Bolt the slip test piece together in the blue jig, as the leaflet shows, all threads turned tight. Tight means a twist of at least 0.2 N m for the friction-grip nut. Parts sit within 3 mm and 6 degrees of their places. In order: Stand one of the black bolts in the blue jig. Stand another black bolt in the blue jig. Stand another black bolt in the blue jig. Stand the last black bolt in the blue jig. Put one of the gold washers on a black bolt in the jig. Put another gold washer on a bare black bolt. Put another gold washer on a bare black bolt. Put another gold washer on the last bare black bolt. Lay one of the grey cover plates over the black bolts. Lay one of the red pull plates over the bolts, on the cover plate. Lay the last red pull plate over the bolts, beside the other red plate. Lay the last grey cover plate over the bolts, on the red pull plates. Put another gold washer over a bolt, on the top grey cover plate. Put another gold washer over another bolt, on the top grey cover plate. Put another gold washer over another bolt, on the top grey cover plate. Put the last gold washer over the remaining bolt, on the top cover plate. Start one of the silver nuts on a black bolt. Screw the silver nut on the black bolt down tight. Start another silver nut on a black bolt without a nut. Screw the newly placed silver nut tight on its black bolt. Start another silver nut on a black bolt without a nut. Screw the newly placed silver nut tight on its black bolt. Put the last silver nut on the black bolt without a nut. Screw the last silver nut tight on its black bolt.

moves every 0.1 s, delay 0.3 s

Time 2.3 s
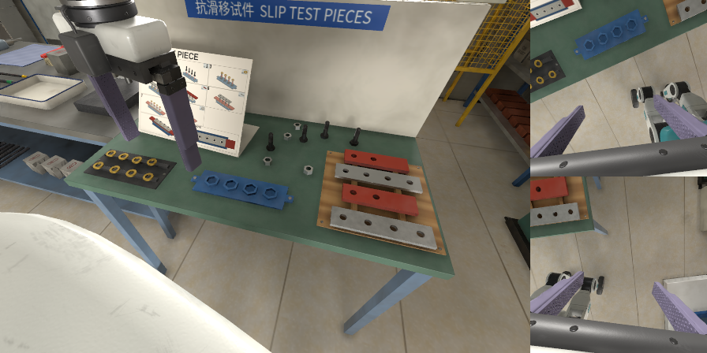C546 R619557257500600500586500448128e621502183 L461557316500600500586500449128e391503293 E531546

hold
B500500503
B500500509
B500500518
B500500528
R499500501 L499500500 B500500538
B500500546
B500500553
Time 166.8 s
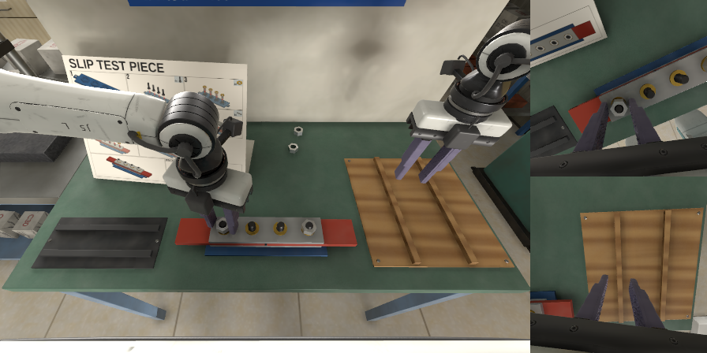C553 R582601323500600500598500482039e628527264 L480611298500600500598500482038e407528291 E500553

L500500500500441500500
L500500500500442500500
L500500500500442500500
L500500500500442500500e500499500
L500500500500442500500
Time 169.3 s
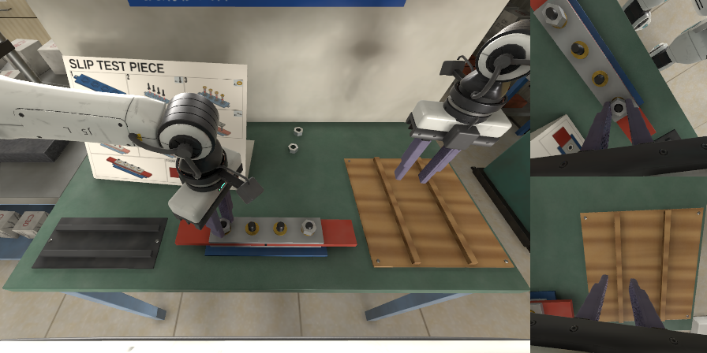C553 R582601323500600500598500482039e628527264 L480611298500600500456500410026e406531291 E500553

L500500500500558500500
L500500500500559500500
L500500500500559500500e500497500
L500500500500558500500
L500500500500558500500
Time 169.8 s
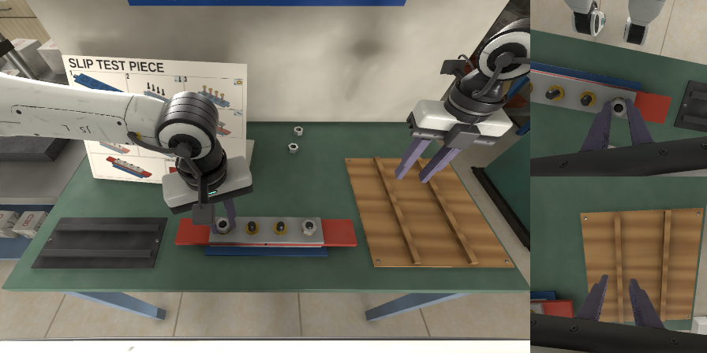C553 R582600323500600500598500482039e628527264 L480611298500600500403500477026e406530291 E500553

L500500500500558500500
L500500500500558500500e500497500
L500500501500558500500
L500500501500559500500
L500500501500559500500
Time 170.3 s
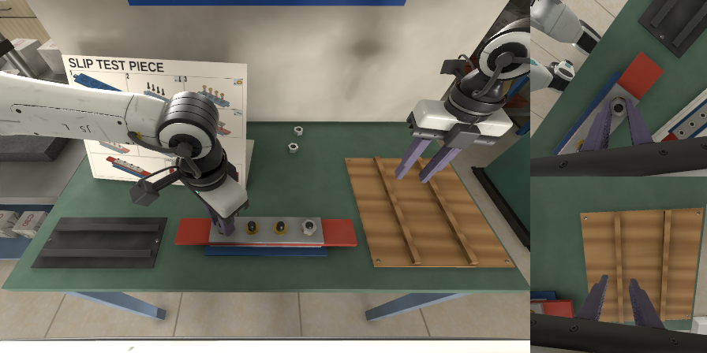C553 R582600323500600500598500482039e628527264 L480611298500600500435500576026e407529291 E500553

L500500501501558500500e500497500
L500500501501558500500
L500500501500558500500
L500500501500558500500
L500500501501558500500e500497500
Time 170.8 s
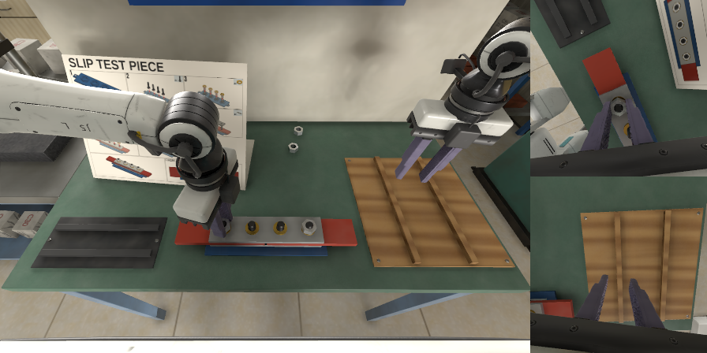C553 R582600323500600500598500482039e628527264 L480611298500600500537500593026e407529291 E500553

L500500501501558500500
L500500501500559500500
L500500501500559500500
L500500501500558500500e500497500
L500500501501558500500
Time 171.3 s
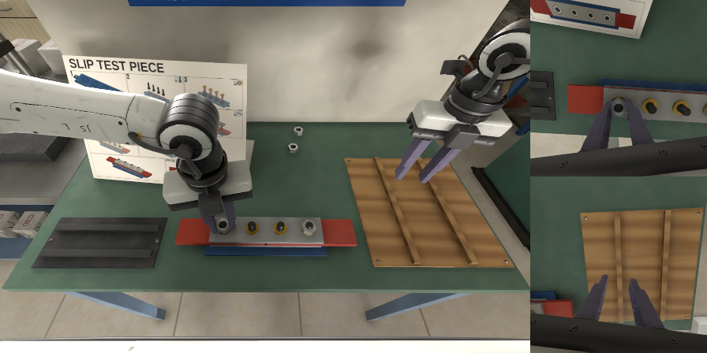C553 R582601323500600500598500482039e628527264 L480612298500600500600500510026e407528291 E500553

L500500501501554500512
L500500501500534500500
L500500501500512500500
hold
L500500500500500500500
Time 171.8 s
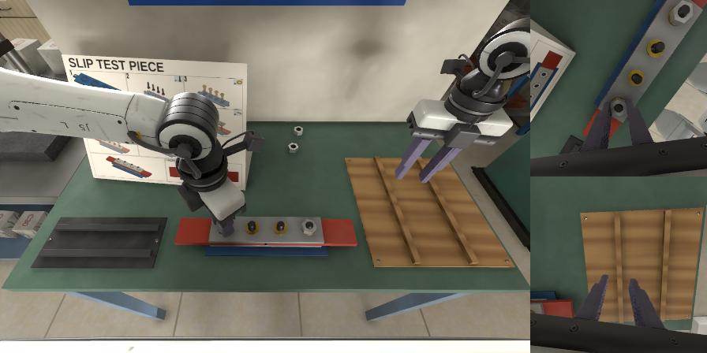C553 R582600323500600500598500482039e628527264 L480611298500600500560500420026e407528291 E500553

hold
L500500499500496500500
L500501499500476500500
L500501500500454500500e500498500
L500500500500444500500
L500499500500442500500
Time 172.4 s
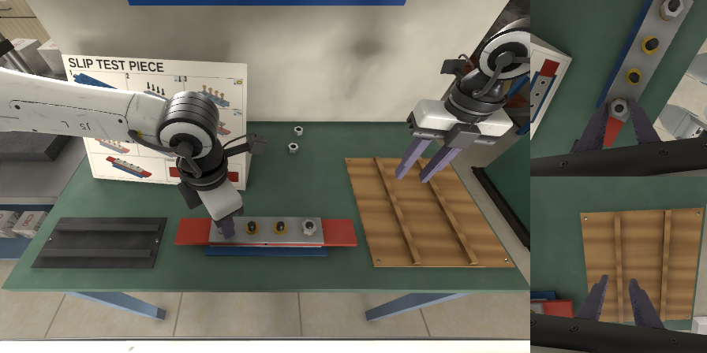C553 R582600323500600500598500482039e628527264 L480611298500600500558500419038e407528291 E500553

L500500500500442500500
L500500500500442500500
L500500500500441500500e500499500
L500500500500441500500
L500500500500442500500
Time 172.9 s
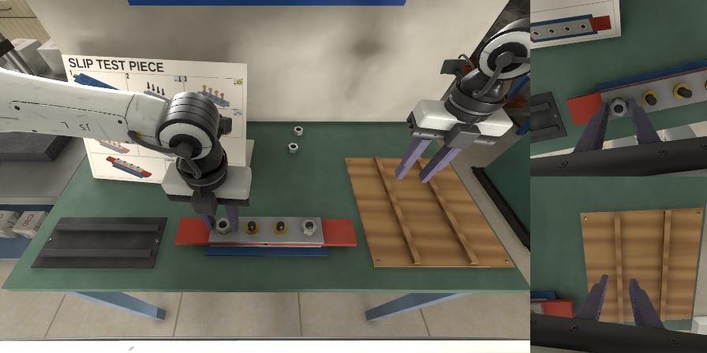C553 R582600323500600500598500482039e628527264 L480611298500600500600500503038e407528291 E500553

L500500500500442500500
L500500500500442500500e500500500
L500500500500442500500
L500500500500442500500
L500500500501442500500
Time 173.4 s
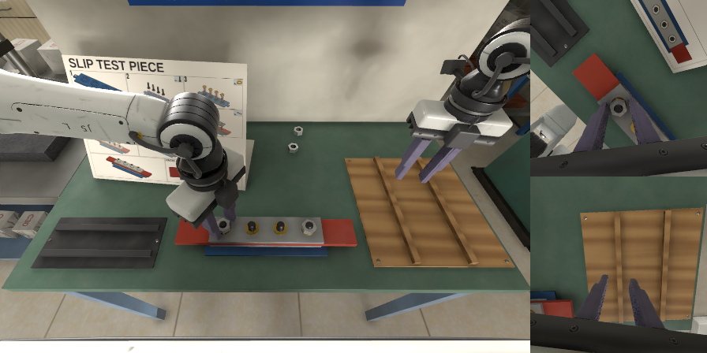C553 R582600323500600500598500482039e628527264 L480611298500600500543500590038e407529291 E500553

L500500500501442500500e501500500
L500500500500442500500
L500500500500442500500
L500500500500441500500
L500500500500441500500e500500500
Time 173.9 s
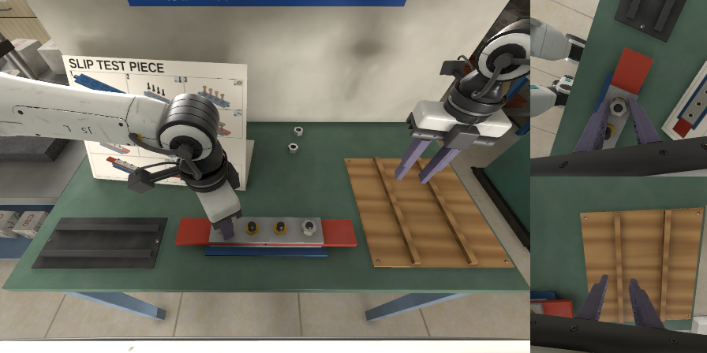C553 R582601323500600500598500482039e628527264 L480611298500600500440500580038e407529291 E500553

L500500500500442500500
L500500500500442500500
L500500500500442500500
L500500500500442500500e500499500
L500500500500446500462
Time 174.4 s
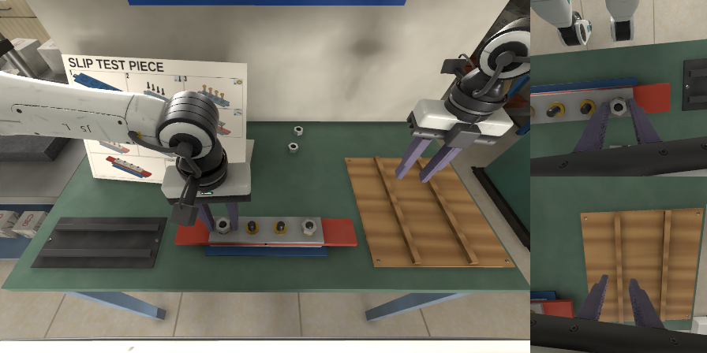C553 R582600323500600500598500482039e628527264 L480611298500600500400500494038e407530291 E500553

L500500500500466500500
L500500500500488500500
L500500500500498500500
hold
hold
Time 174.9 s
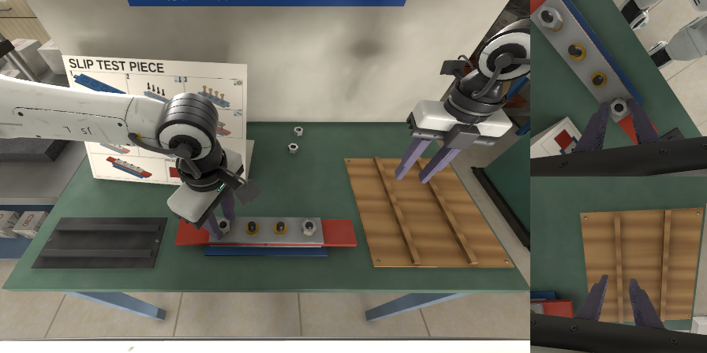C553 R582601323500600500598500482039e628527264 L480612298500600500455500411038e406531291 E500553

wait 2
L501500500500524500500
L501500500500549500500
L501500500500558500500
L500500500500558500500e500496500
L500500500500558500500
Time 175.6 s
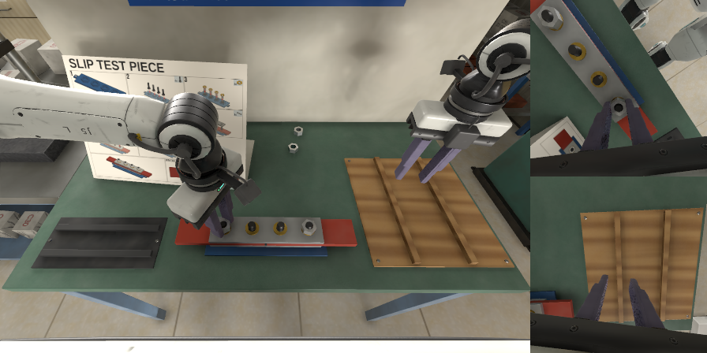C553 R582601323500600500598500482039e628527264 L480612298500600500453500412026e406531291 E500553

L500500500500558500500
L500500500500558500500
L500500500500558500500e499497500
L500500500500559500500
L500500500500559500500
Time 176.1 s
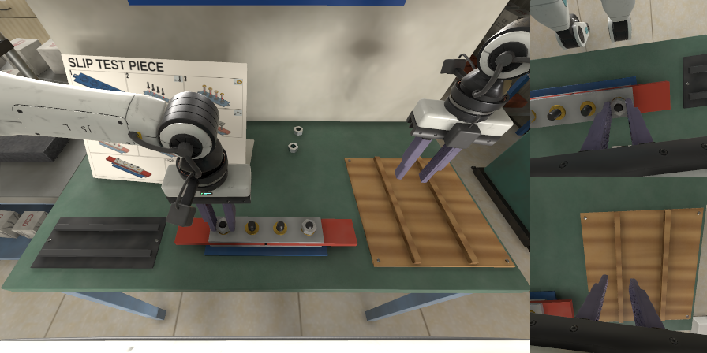C553 R582600323500600500598500482039e628527264 L480611298500600500400500499026e407530291 E500553

L499500500500558500500
L499500500500558500500e501496500
L499500501500558500500
L499500501500558500500
L499500501501558500500
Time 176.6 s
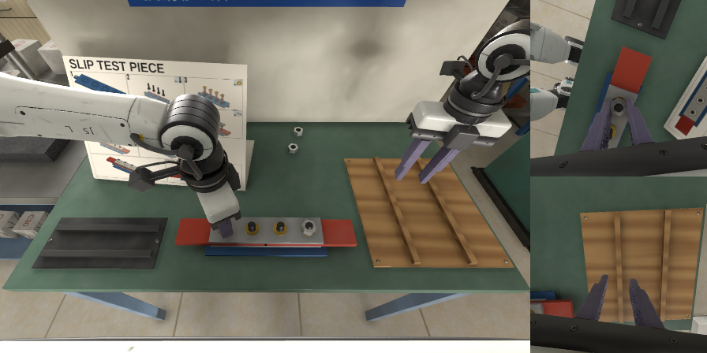C553 R582601323500600500598500482039e628527264 L480612298500600500463500593026e407530291 E500553

L499500501501558500500
L500500501500558500500e500497500
L500500501500558500500
L500500501500559500500
L500500501500559500500
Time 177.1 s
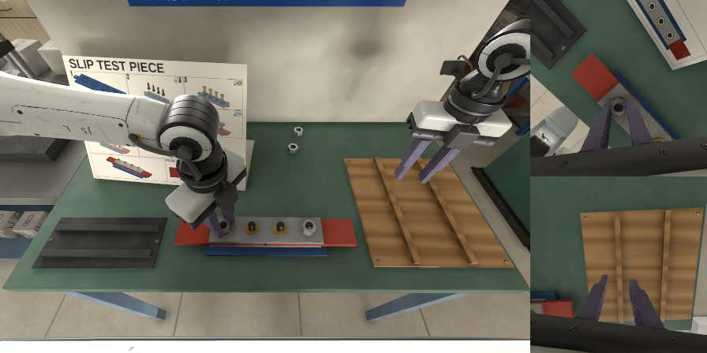C553 R582601323500600500598500482039e628527264 L480612298500600500565500576026e407529291 E500553

L500500501500558500500e499497500
L500500502500558500500
L500500501500558500500
L500500501500554500512
L500500501500534500500e500497500
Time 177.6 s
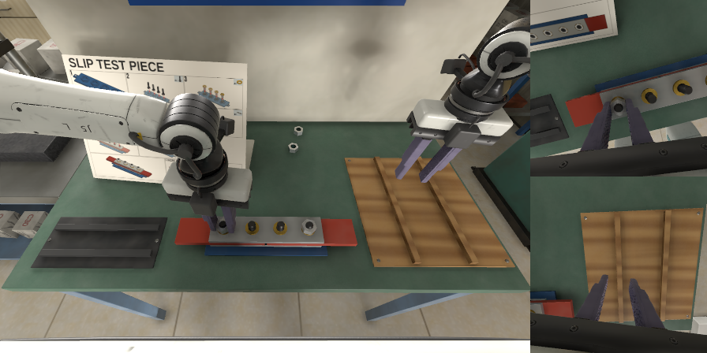C553 R582600323500600500598500482039e628527264 L480612298500600500597500477026e407528291 E500553

L501500501500512500500
L501500501500502500500
hold
hold
L500500500500495500500
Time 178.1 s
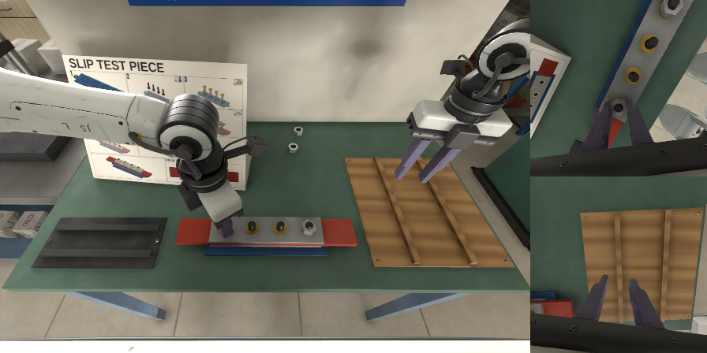C553 R582601323500600500598500482039e628527264 L480612298500600500556500417026e407527291 E500553

L500500500500475500500
L500501500500454500500
L499501500500444500500
L499500500500442500500e498499499
L500499500500442500500
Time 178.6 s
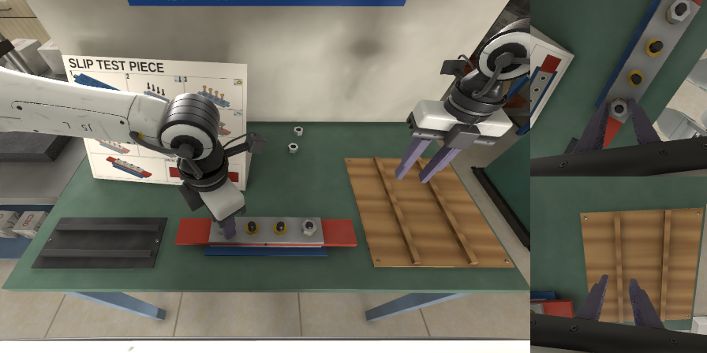C553 R582601323500600500598500482039e628527264 L480612299500600500562500422038e407528291 E500553

L501499499500442500500
L500500499500442500500
L500501500500442500500
L500500500500442500500e499499500
L500500500500442500500
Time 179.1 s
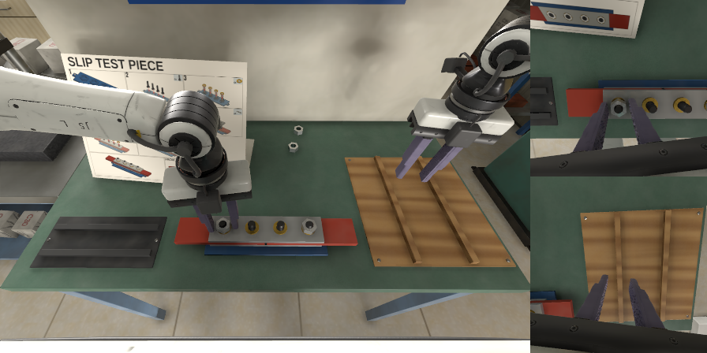C553 R582600323500600500598500482039e628527264 L480611299500600500599500514038e407527291 E500553

L500500500500442500500
L500500500500442500500
L500500501500441500500e500499500
L500500500500441500500
L500500500501442500500
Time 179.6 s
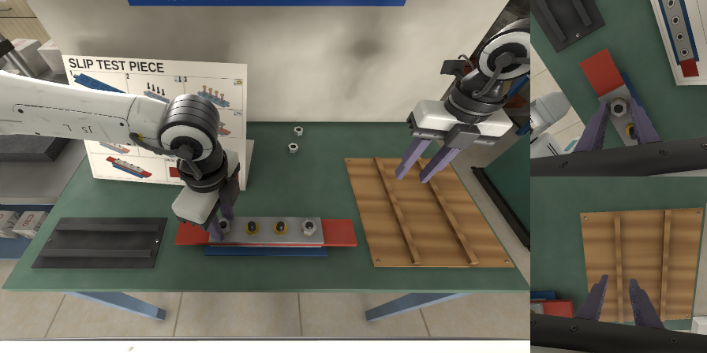C553 R582600323500600500598500482039e628527264 L480612298500600500523500597038e407529291 E500553

L500500500500442500500
L500500500500442500500
L500500500500442500500e500498500
L500500500500442500500
L500500500500442500500
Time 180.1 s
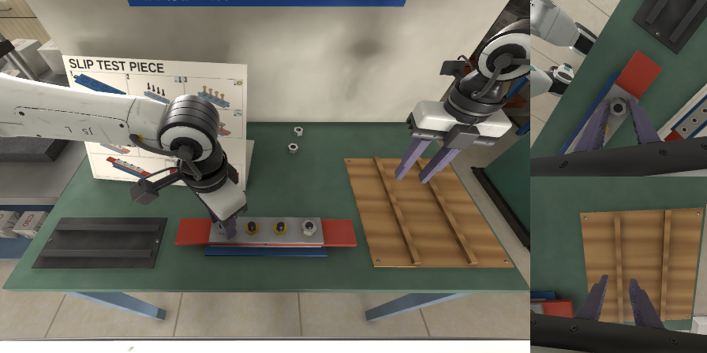C553 R582601323500600500598500482039e628527264 L480612298500600500432500573038e407530291 E500553

L500500500500442500500
L500500500500442500500
L500500500500442500500e501501500
L500500500500446500462
L500500499500466500500
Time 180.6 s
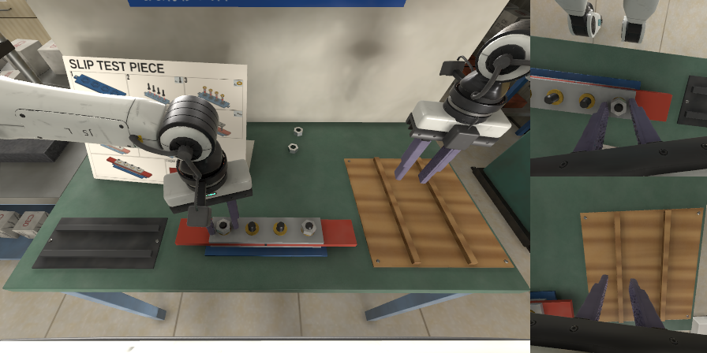C553 R582601323500600500598500482039e628528264 L480612298500600500407500463038e406531291 E500553

L500500500500487500500
hold
hold
hold
L501500500500504500500
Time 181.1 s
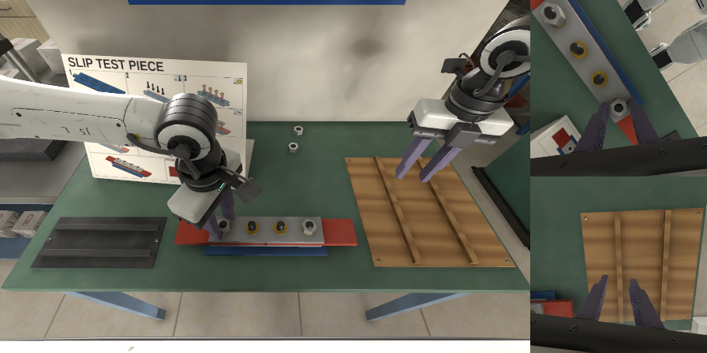C553 R582600323500600500598500482039e628527264 L480611298500600500457500410038e406531291 E500553

L501500500500524500500
L501500500500545500500
L501500500500554500500e502496501
L500500500500556500500
L500500500500556500500
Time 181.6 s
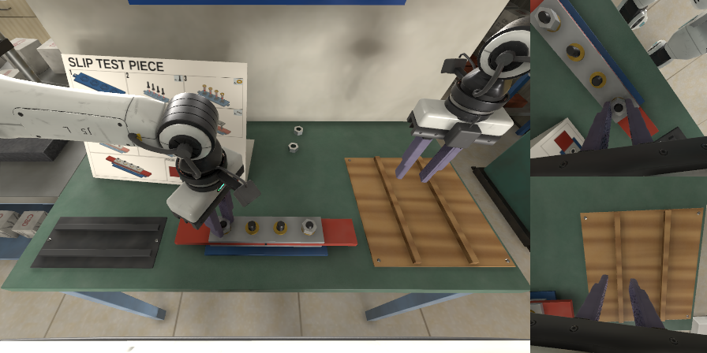C553 R582600323500600500598500482039e628527264 L480611298500600500444500417026e406531291 E500553

L500500500500556500500
L500500500500556500500
L500500500500556500500
L500500500500557500500e500495500
L500500500500557500500
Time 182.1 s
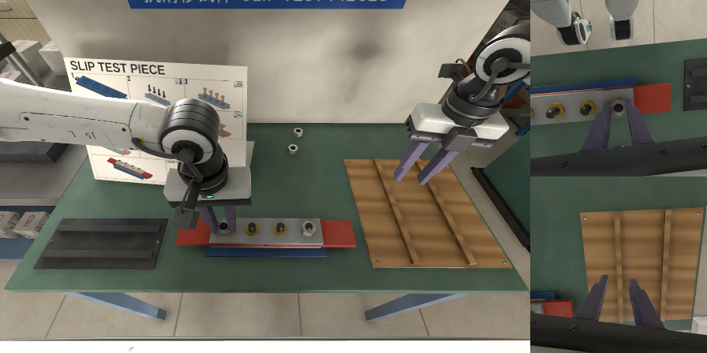C553 R582602323500600500598500482039e628528264 L480613298500600500400500506026e407532291 E500553

L499500500501556500500
L499500500501556500500
L499500501500556500500
L499500501500556500500
L499500501501556500500e501496500
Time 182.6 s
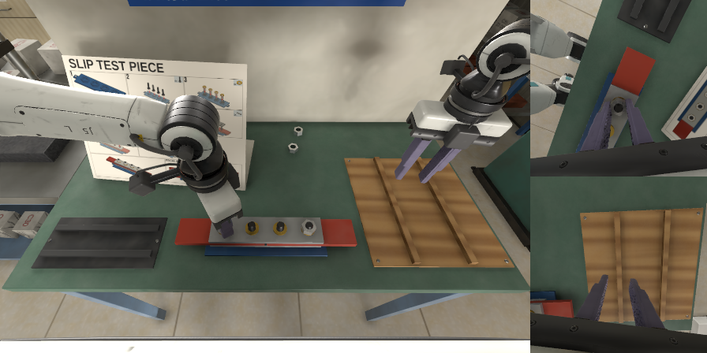C553 R582601323500600500598500482039e628527264 L480612298500600500447500585026e407529291 E500553

L499500501501556500500
L499500501501556500500
L499500501500557500500
L500500502500557500500
L500500502501556500500e500497500
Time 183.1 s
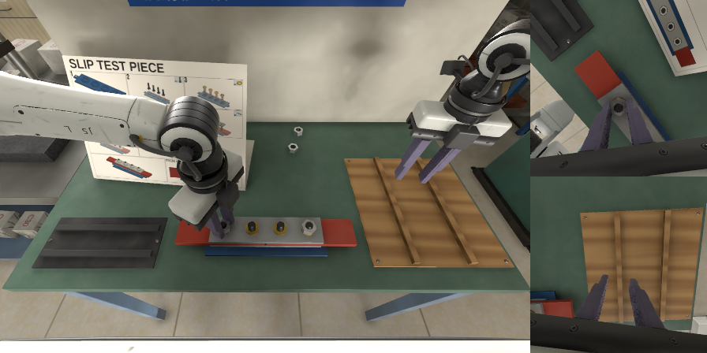C553 R582601323500600500598500482039e628527264 L480613298500600500556500583026e407529291 E500553

L500500502501556500500
L500500502500555500500
L500500502500549500500
L500500502500542499500
L500500502500534499500e499497499
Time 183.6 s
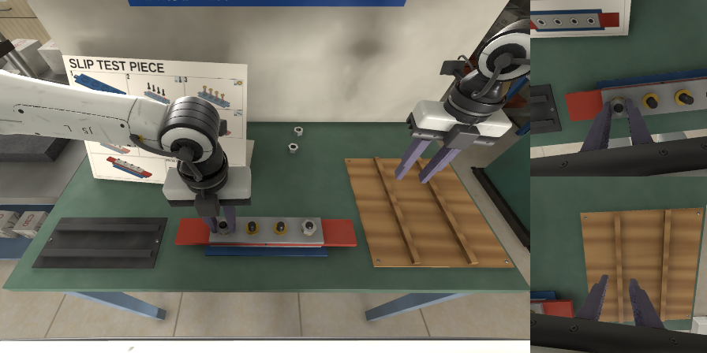C553 R582601323500600500598500482039e628527264 L480613298500600500600500492026e407528291 E500553

L501500502500528500500
L501500501501523500500
L500500501501518500500
L500500500500511500500
L499500500500505500500
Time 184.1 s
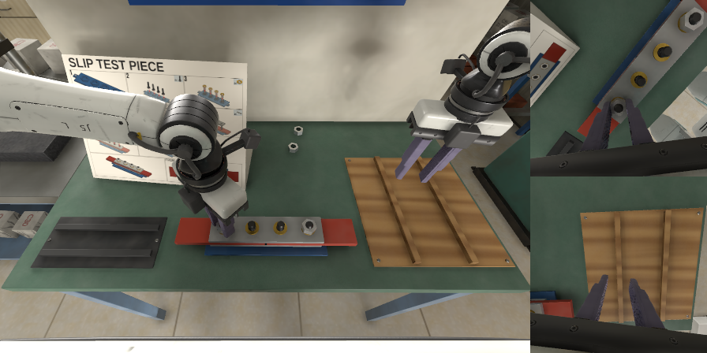C553 R582600323500600500598500482039e628527264 L480612298500600499573500432027e407527291 E500553

hold
hold
L499500500500501500511
hold
hold
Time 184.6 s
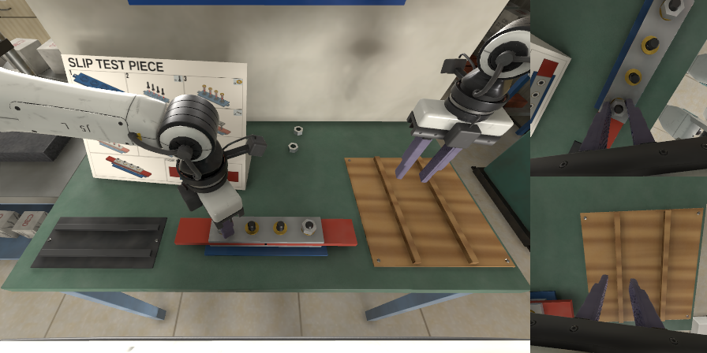C553 R582600323500600500598500482039e628527264 L480612298500600500557500418029e407527291 E500553

hold
L500500500
hold
R494502506502500500500 L500495500
R485505518504500499500 L500486500
R475508532507500498500 L498480500500499500540
R466511543509500498500 L493480501500497500500
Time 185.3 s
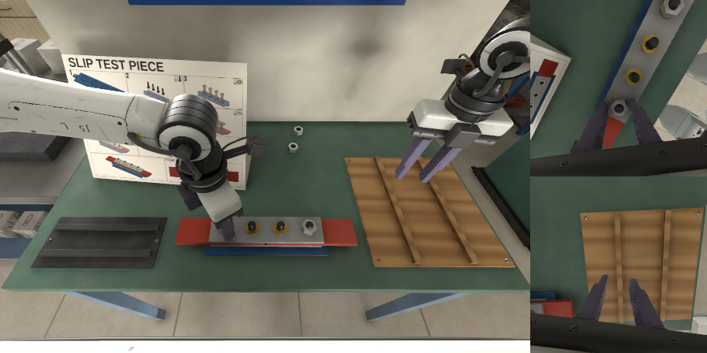C553 R582600323500600500598500482039e628527264 L480612298500600500557500418040e407527291 E500553

R460512549511500498500 L484485502500492500500
R459512551511500498500 L471492503500486500500
R459512551512500498500e462504532 L459497504500480500500
R459512551512500498500e458503530 L449498505499475500500
R459512551512500498500e456508527 L444497505499472501500
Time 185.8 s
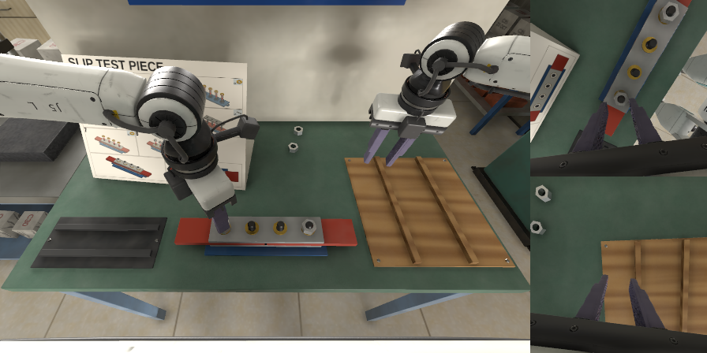C553 R567605341503599513598500482039e616529278 L477603299500600500561500421042e403523288 E500553

R459512551512500498500e453511525 L443497505500471501500
R460511551512500498500e450513520 L445496505500472501500
R461511550512500498500 L448497505500474500500e473505461
R465509544511499499500 L456497504500479500500e480501467
R473506534509499499500 L468498503500484501500
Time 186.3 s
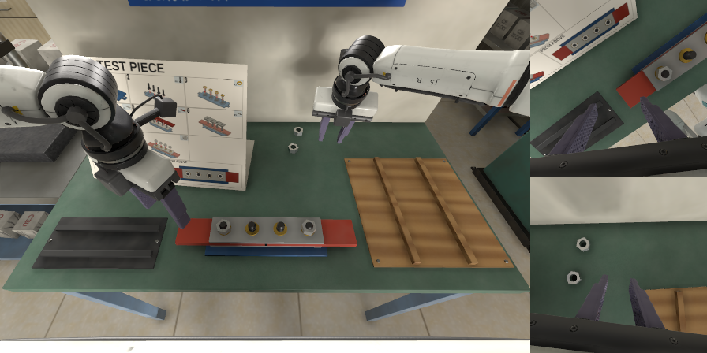C553 R545612368507595532598500481039e592533294 L450602301500600500590500457080e382524270 E500553

R485505521506500499500 L481499502500491501500
R494502510 L493500501500496501500
L499500500
hold
hold
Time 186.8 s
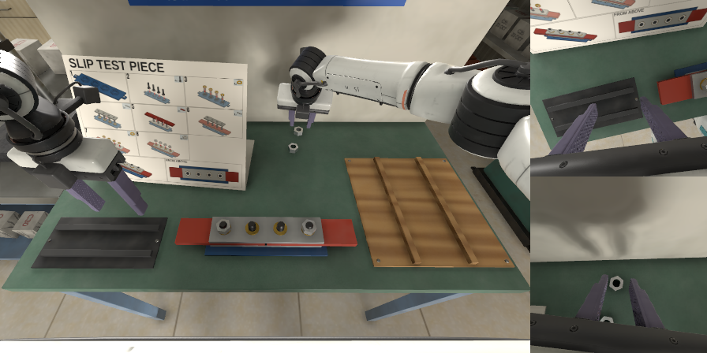C553 R529616387509588546598500482039e568539299 L430601303501600500600499490080e372526254 E500553

hold
R500507500500501500500
R501514500500503500500
R500517500
R499515500500500500460
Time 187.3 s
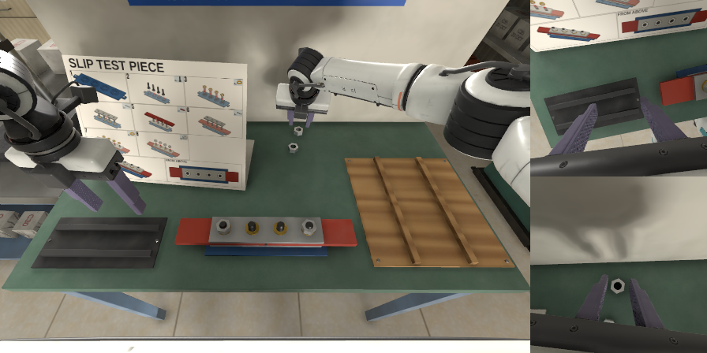C553 R529617389509588547598500482039e568540299 L429601303500600500600500492080e372526254 E500553

R500509500500500500500
R500503500
hold
hold
hold
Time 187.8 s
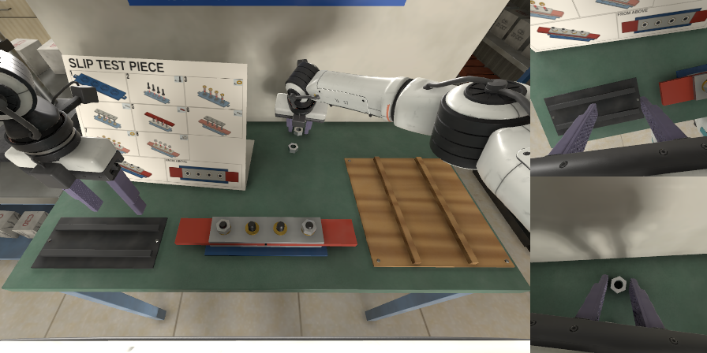C553 R529624389510588547598500479039e565544299 L429600303500600500600500492080e372526254 E500553

R500499500
R500491500
R500482499
R498479494500498500500
R495482487500496500500
R489487472500493500500
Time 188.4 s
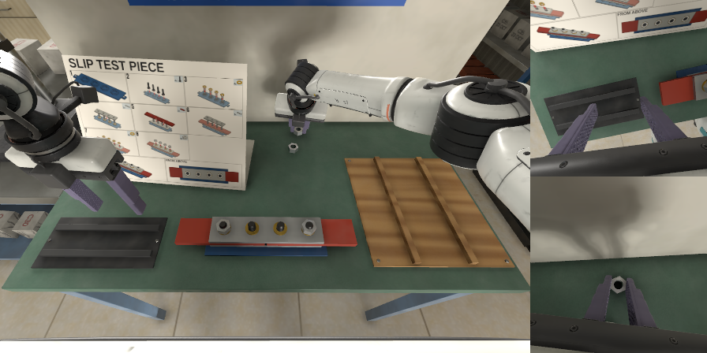C553 R529622389510588547598500479026e566543299 L429601303500600500600500492080e372526254 E500553

R484490457499489500500
R480491448499486500500
R478491444499485500500
R478491442499485500500
R477490442499485500500
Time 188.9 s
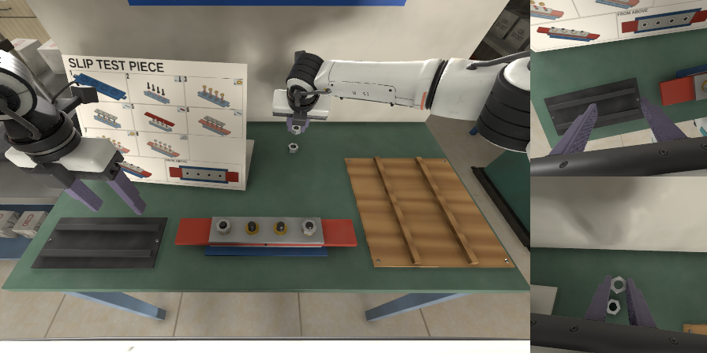C553 R524614377505587548599500490026e577535298 L429601303500600500600500492080e372526254 E500553

R477490442499485500500
R477490442499485500500
R477490441499485500500
R477490442500484500500
R477491442500484500500
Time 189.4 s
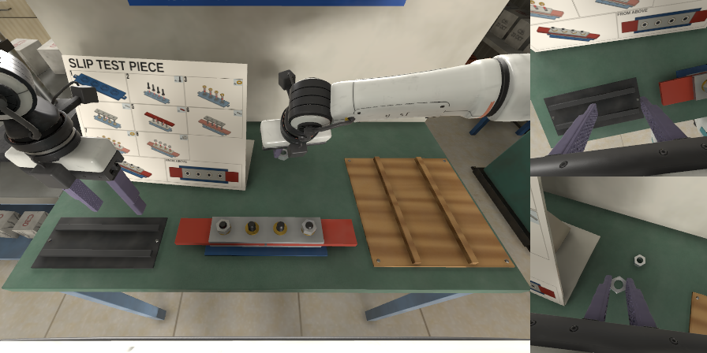C553 R513609349493587548599500515026e588529295 L429601303500600500600500492080e372526254 E500553

R477491442499485500500
R479492446499486499500
R482496453499488499500
R487502467499491500500
R492507481499495501500
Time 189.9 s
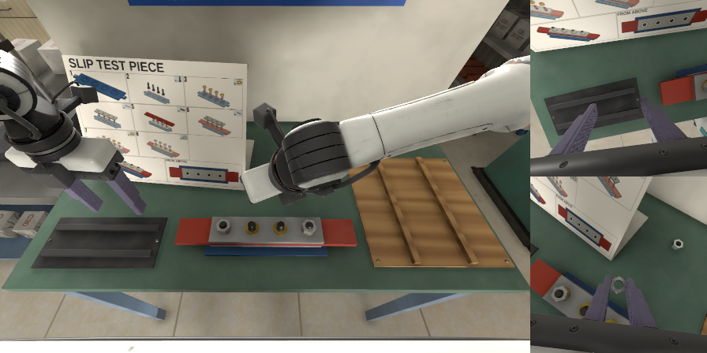C553 R500603314478587543589500545026e587525296 L429601303500600500600500492080e372526255 E500553

R497506492
R499502498500499500500
hold
hold
R500506500
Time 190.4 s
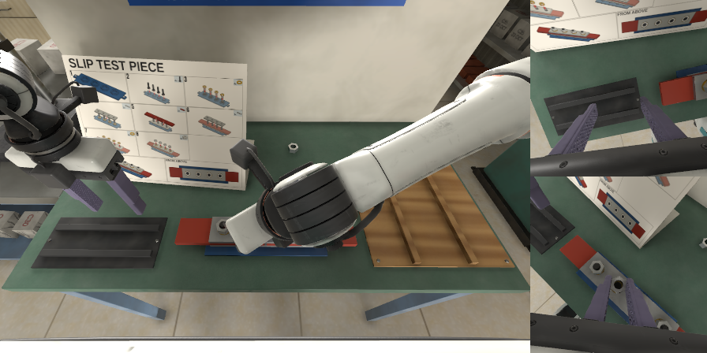C553 R494603299472588539582500557026e582526297 L429601303500600500600500492080e372526254 E500553

R500511500
R500513500
R500512501
R500507500
hold
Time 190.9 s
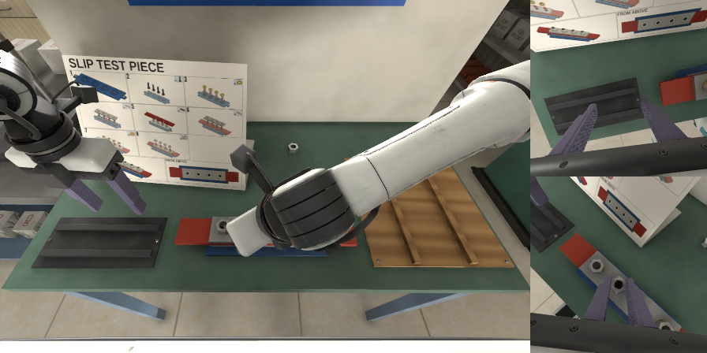C553 R494605299473588539582500557026e581528297 L429600303500600500600500492080e372526255 E500553

hold
R500502500500500500514
hold
hold
hold
hold
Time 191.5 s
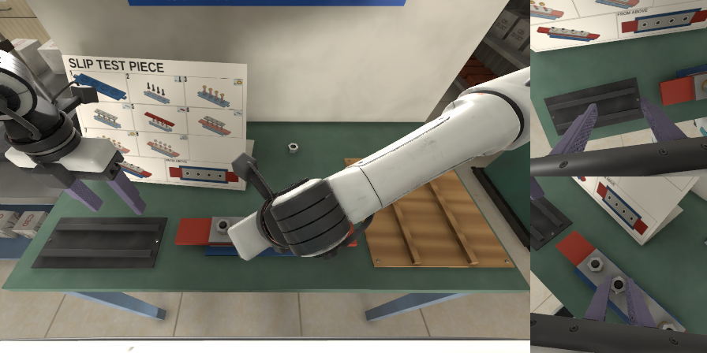C553 R494609299472587540582500557026e581530298 L429601303500600500600500492080e372526255 E500553

hold
R500500500496500497500
R501502500488500492500
R501502500483500488500
R500502499481500487500
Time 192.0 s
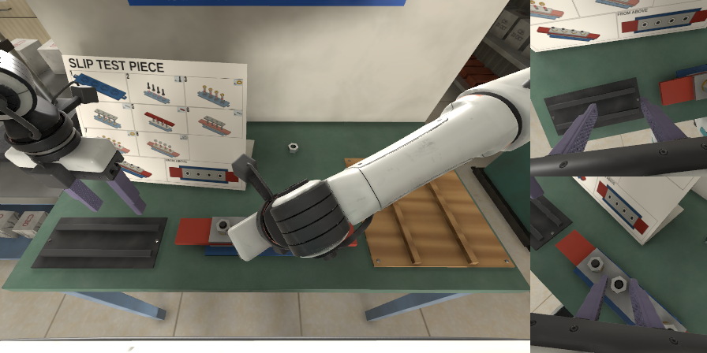C553 R494609299473588539582500557040e581530298 L429600303500600500600500492080e372526255 E500553

R500501498481500487500
R501501497482500488500
R501500497487500491460
R501500498494500496500
hold
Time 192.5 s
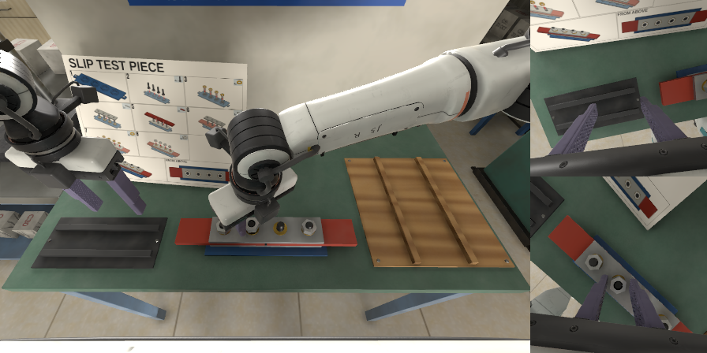C553 R495610299494599509582500557040e573526299 L429600303500600500600500492080e372526255 E500553

L500500500
hold
hold
R500501500500513500500
R500501500500535500500
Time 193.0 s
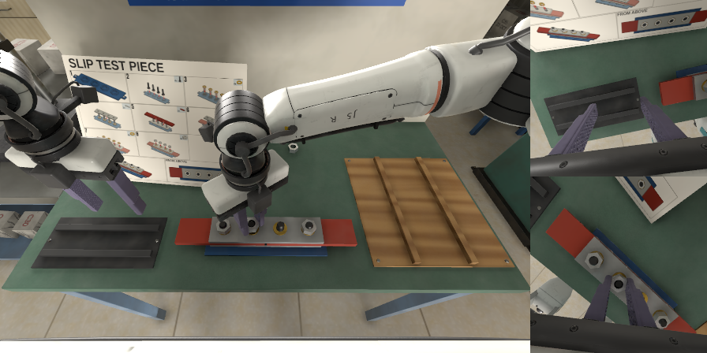C553 R495610298500600500582500557026e569527299 L429600303500600500600500492080e372526255 E500553

R500502500500551500500
R500502500500556500500
R500502500500557500500e498498500
R500502500500557500500
R500501500500556500500
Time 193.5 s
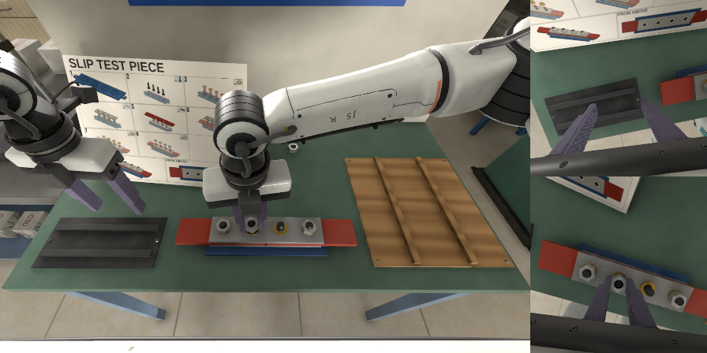C553 R495610298500600500599500516026e569527300 L429601303500600500600500492080e372526255 E500553

R500501500500556500500
R500501500500557500500e499497500
R501501500500557500500
R501501500500556500500
R501501500500556500500
